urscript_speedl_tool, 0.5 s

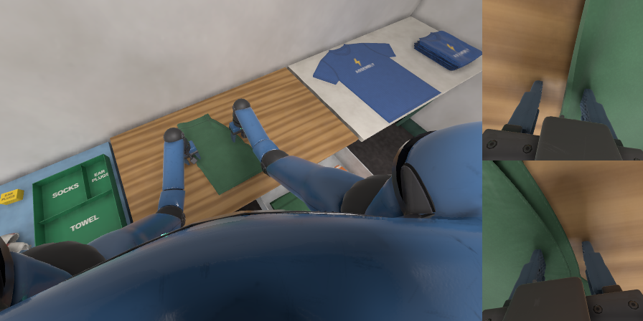R -16 798 525, -8 100 -4, 86 9 50, 52. L -250 798 390, 8 100 4, 86 -9 49, 53. Base. Camera 973, 0 90 43, 100 0 0

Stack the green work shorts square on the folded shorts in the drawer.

speedl(in_tool([0.000, -0.004, 0.001, 0.03, -0.01, 0.00]), a=5) # right
rq_move(147) # right
speedl(in_tool([-0.001, 0.004, 0.000, -0.02, 0.00, -0.02]), a=5) # left
rq_move(146) # left
set_base([0.000, 0.000, 0.000])
